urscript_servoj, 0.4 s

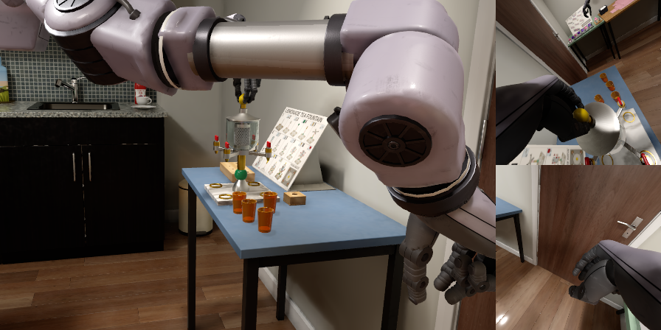R joints 37 58 37 80 -73 -45, 467 -707 236, 3 26 -96, 100 2 4, 19, tips 14 30 125, 22 64 125, 5 63 125, -11 40 66, -27 38 60. L joints 62 24 48 51 -107 -78, 630 401 331, 0 0 -100, -27 96 0, 23, tips 17 -26 124, 22 -65 125, 5 -64 125, -12 -42 56, -28 -39 51. Torso joints 618. Base. Camera 160 -1033 440, 32 92 -21, 95 -32 3
servoj([0.6496, 1.0047, 0.6399, 1.4023, -1.2679, -0.7772]) # right
rq_move(205) # right
set_thumb([0.014, 0.030, 0.125]) # right
set_index([0.022, 0.064, 0.125]) # right
set_middle([0.005, 0.063, 0.125]) # right
set_ring([-0.011, 0.040, 0.066]) # right
set_little([-0.027, 0.038, 0.060]) # right
servoj([1.0796, 0.4157, 0.8339, 0.8874, -1.8716, -1.3576]) # left
rq_move(194) # left
set_thumb([0.017, -0.026, 0.124]) # left
set_index([0.022, -0.065, 0.125]) # left
set_middle([0.005, -0.064, 0.125]) # left
set_ring([-0.012, -0.042, 0.056]) # left
set_little([-0.028, -0.039, 0.051]) # left
set_torso([0.618])
set_base([0.000, 0.000, 0.0000])

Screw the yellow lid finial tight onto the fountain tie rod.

servoj([0.6529, 1.0037, 0.6375, 1.4004, -1.2684, -0.7781]) # right
servoj([1.1597, 0.3986, 0.6877, 0.8444, -1.8915, -1.4879]) # left
rq_move(232) # left
set_thumb([0.016, -0.045, 0.119]) # left
set_index([0.021, -0.056, 0.123]) # left
set_middle([0.005, -0.055, 0.122]) # left
set_ring([-0.012, -0.043, 0.056]) # left
set_little([-0.028, -0.040, 0.050]) # left
